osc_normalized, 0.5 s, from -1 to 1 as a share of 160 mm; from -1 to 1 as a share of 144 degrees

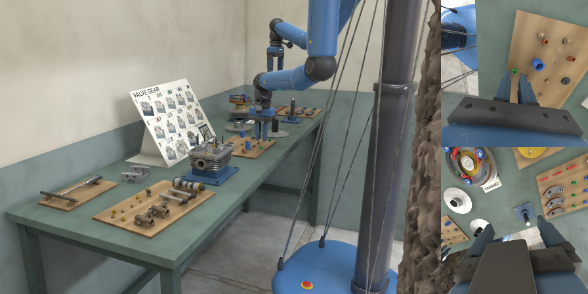R 562 -393 265, 0 0 -100, 0 -100 0, 94. L 340 101 56, 0 0 -100, 98 20 0, 19. Base. Camera -434 1403 484, 57 -76 -30, -80 -60 0

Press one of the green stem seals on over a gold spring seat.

[0.000, 0.000, 0.000, 0.000, 0.000, 0.000, -1.00, 0.001, 0.000, -0.139, 0.000, 0.000, 0.000, 0.59, 0.000, 0.000, 0.000]
